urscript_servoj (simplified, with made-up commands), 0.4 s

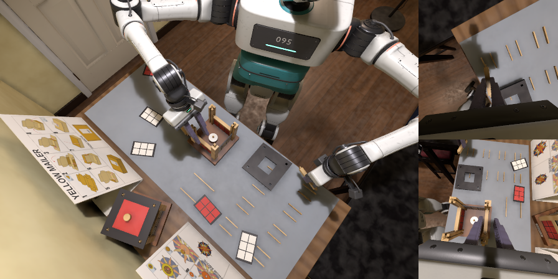R joints 111 55 -101 107 -71 71 -13, 473 -172 182, 15 36 -92, 90 -44 -2, 32. L joints 104 48 -107 100 -82 82 99, 475 244 89, 1 0 -100, 75 -66 0, 13. Torso joints 372. Base. Camera 717 -52 894, -32 -12 -94, -31 95 -1
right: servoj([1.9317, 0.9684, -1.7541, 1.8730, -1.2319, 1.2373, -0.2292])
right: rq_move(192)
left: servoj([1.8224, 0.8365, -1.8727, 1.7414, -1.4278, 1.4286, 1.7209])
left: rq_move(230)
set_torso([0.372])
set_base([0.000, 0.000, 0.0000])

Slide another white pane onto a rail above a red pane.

right: servoj([1.9836, 0.9779, -1.7634, 1.6551, -1.2071, 1.4595, -0.1502])
left: servoj([1.8816, 0.5968, -1.7433, 1.6998, -1.3143, 1.5397, 1.5332])
left: rq_move(242)
set_base([0.000, 0.000, 0.0001])
